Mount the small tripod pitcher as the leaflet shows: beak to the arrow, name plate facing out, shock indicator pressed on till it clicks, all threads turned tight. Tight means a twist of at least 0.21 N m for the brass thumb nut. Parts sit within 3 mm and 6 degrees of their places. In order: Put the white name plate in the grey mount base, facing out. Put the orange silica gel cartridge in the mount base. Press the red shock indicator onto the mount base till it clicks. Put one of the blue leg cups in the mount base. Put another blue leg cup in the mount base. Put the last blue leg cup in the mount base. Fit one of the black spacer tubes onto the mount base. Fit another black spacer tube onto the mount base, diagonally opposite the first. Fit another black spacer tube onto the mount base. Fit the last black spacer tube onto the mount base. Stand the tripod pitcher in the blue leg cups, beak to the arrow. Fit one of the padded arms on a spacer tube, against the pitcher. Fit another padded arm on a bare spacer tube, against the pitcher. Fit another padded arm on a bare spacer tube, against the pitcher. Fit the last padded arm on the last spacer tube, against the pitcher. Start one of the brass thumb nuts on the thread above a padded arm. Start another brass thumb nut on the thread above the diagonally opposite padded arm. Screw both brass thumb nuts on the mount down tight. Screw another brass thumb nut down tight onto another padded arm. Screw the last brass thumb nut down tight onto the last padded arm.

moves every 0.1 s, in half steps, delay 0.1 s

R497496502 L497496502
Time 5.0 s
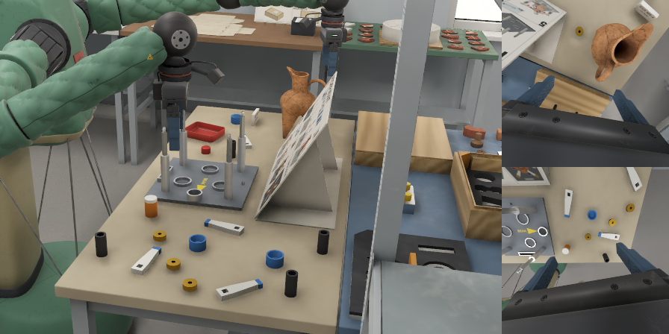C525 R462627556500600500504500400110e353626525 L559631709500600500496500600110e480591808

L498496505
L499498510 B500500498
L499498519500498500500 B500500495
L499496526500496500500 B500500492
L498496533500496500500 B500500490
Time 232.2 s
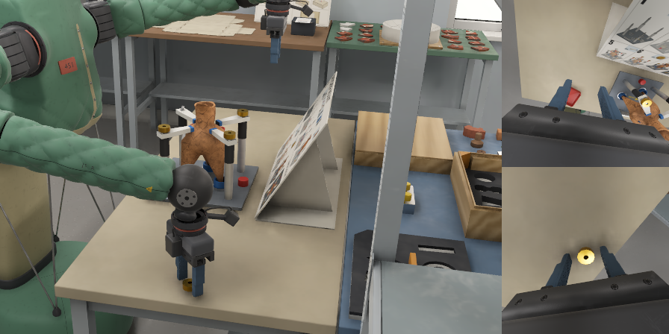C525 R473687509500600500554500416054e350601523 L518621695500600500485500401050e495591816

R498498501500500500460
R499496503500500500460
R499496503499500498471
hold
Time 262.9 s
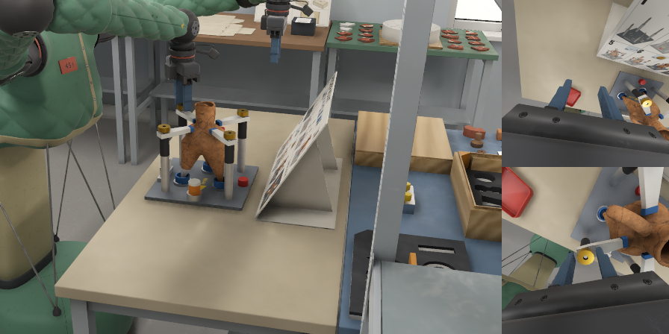C525 R456643650500600500560500420039e389558548 L518621695500600500485500401050e495591816

R498498501500386500500
R498498501500386500500e516536491
R498498501500386500500
R496498502500386500500e512530493
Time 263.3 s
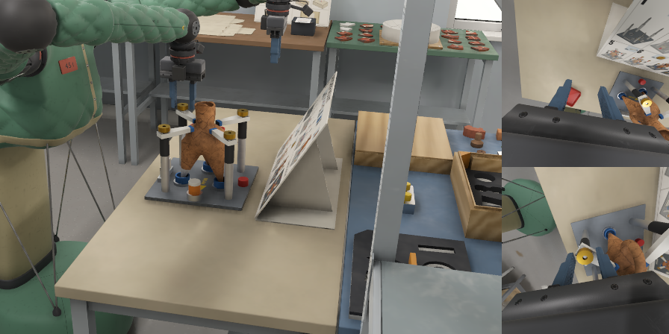C525 R456643650500600500600500491039e391565545 L518621695500600500485500401050e495591816

R496498502499386498500
R498498501499384498500e512532493
R498498501500386500500
R498498501500388500500e511530496
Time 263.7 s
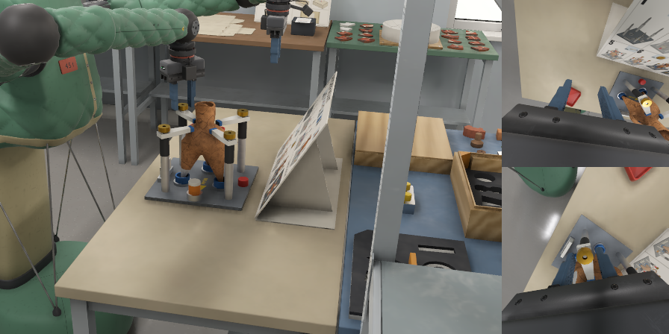C525 R456643650500600500567500574039e392572543 L518621695500600500485500401050e495591816

R498498501500402500500
R498496501500424500461
R498498501500458500500
hold
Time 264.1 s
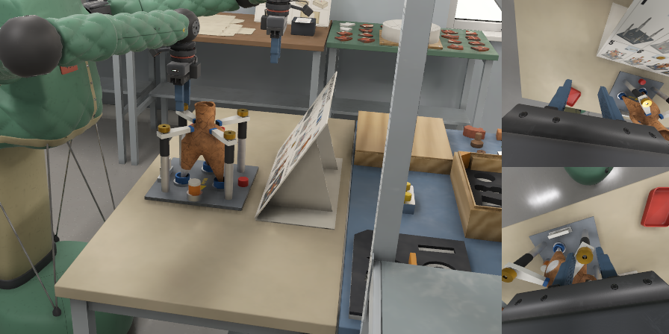C525 R456643650500600500519500598039e393575542 L518621695500600500485500401050e495591816

hold
hold
hold
R497498504500534500500e505492504
R497498504500570500500
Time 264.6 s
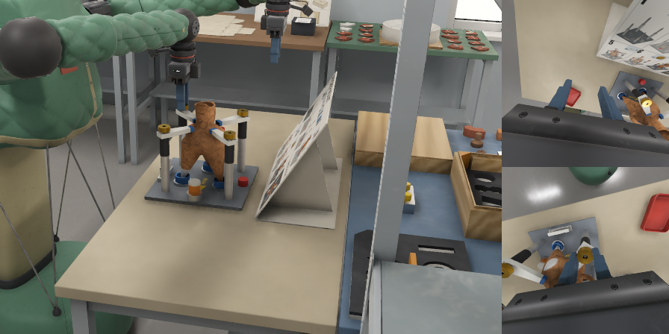C525 R456643650500600500519500598027e393576542 L518621695500600500485500401050e495591816

R497498504500594500500e502480508
R497498504500608500500
R497498504500614500500e502480508
R497498504500614500500
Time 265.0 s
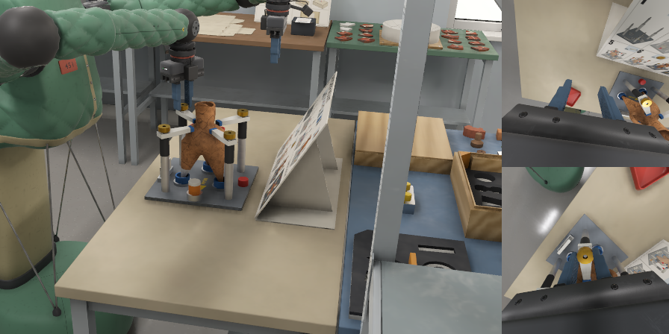C525 R456643650500600500584500554027e392570543 L518621695500600500485500401050e495591816

R497498504500614500500e502476512
R499498503500616500500
R499498503500614500500e502474512
R499498503500614500500
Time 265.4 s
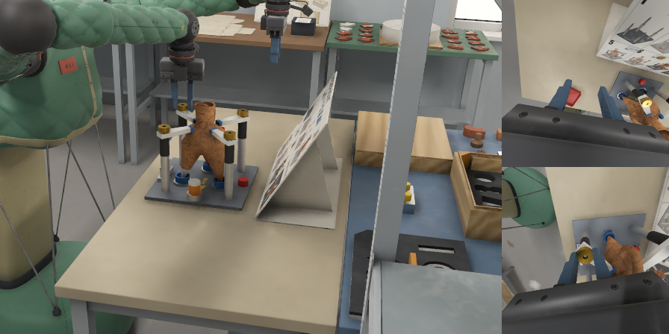C525 R456643650500600500597500475027e390564545 L518621695500600500485500401050e495591816

R500498504500614500500e503472514
R500498504500614500500
R500498504500614500500e505472518
R499498503500616500500
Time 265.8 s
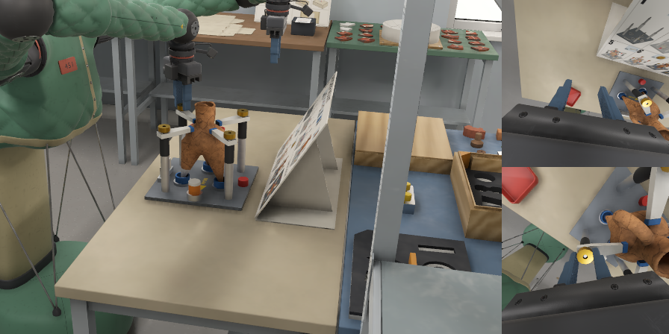C525 R456643650500600500548500412027e389558548 L518621695500600500485500401050e495591816

R499498503500610500500e502470517
R499498503500600500500
R499498503500582500500e504476516
R499498503500566500500
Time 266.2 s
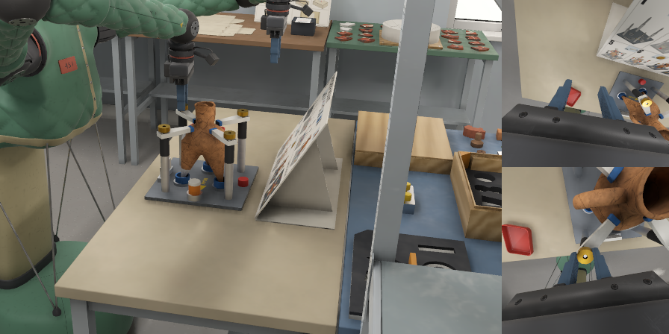C525 R456644650500600500485500401027e388552550 L518621695500600500485500401050e495591816

R499498503500548500500
R499498503500536500500
R501498502500524500500
hold
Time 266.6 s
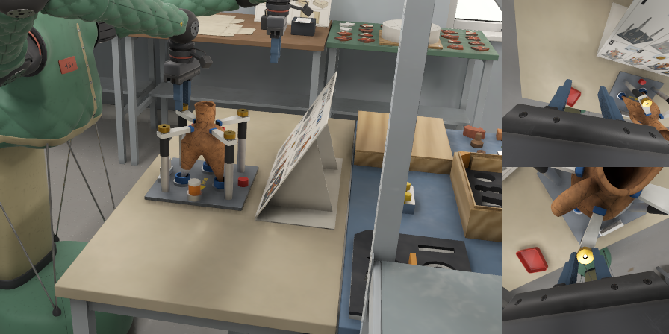C525 R456644650500600500455500411027e387549552 L518621695500600500485500401050e495591816

hold
R498498501500500500500
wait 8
R498498501500500500514
hold
hold
hold
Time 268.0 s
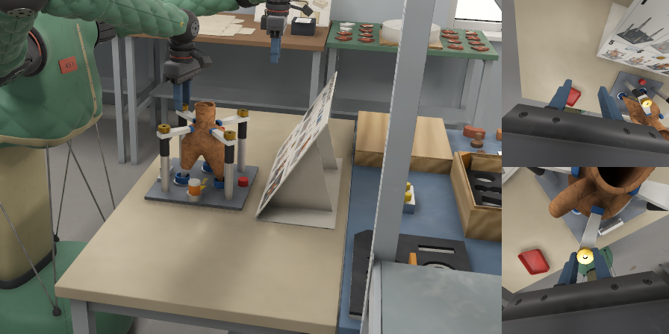C525 R456644650500600500453500412027e387549552 L518621695500600500485500401050e495591816

hold
hold
R498490501500502500500
R498476501
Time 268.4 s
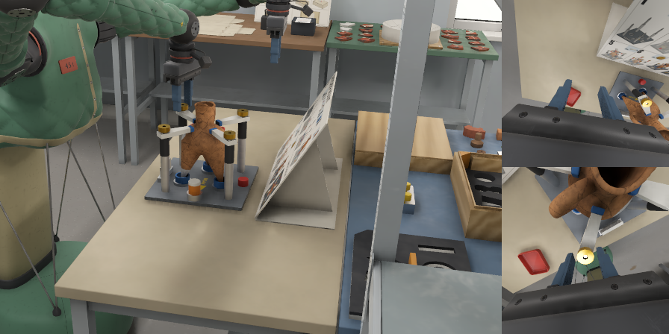C525 R456644650499600500453500412041e387549552 L518621695500600500485500401050e495591816

R495456491
R489438472
R479434441499502498519e431506465
R469444410e409522450
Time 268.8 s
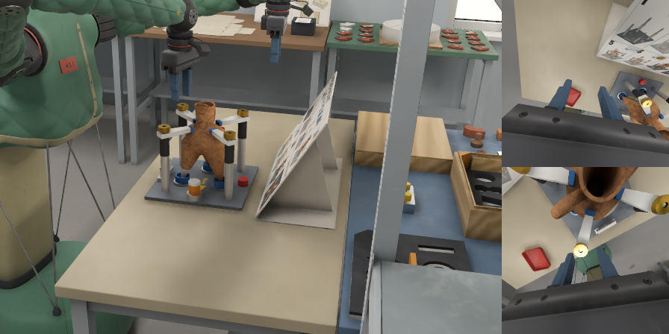C525 R455634646500600500453500412041e382548550 L519621695500600500485500401050e495591816

R462456389500500500500e397542440
R460468376e391556439
R460478376e395564446
R461484378e401570452
